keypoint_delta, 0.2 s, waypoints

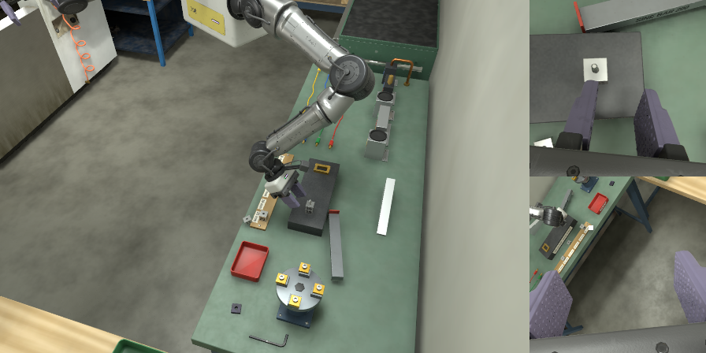R -583 426 1005, 51 61 -61, -85 25 -46, 94. L 90 919 801, 59 76 -27, -48 6 -88, 36. Base. Camera 1026, 0 72 70, 100 1 0

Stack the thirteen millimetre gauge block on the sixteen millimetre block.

R500500500 L462506509480498479506490472 B500500500
